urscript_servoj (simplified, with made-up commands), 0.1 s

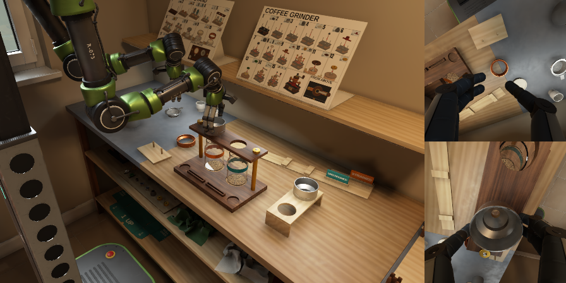R joints 9 -2 106 20 -71 149, 509 -250 1036, -1 0 -100, -93 -38 1, 74, tips 0 -45 145, 12 46 147, -12 46 147. L joints -36 17 89 -42 -105 -97, 511 -8 1070, 0 0 -100, 53 85 0, 34, tips 0 26 146, 12 -25 147, -12 -25 147. Torso joints 844. Base. Camera -247 -1043 1623, 58 62 -52, 73 -68 0
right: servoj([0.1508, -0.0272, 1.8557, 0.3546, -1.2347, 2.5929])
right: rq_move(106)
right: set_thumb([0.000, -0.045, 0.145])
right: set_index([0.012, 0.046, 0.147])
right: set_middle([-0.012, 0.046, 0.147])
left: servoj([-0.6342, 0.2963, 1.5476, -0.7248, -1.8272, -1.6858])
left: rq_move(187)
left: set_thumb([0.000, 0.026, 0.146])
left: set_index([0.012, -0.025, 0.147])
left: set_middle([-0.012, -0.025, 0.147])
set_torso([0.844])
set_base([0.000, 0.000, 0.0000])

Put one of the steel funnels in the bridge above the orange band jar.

right: servoj([0.1505, -0.0299, 1.8485, 0.3543, -1.2233, 2.5889])
right: rq_move(135)
right: set_thumb([0.000, -0.033, 0.144])
right: set_index([0.012, 0.037, 0.147])
right: set_middle([-0.012, 0.036, 0.146])
left: rq_move(186)
left: set_index([0.012, -0.024, 0.147])
set_base([0.000, 0.000, 0.0003])
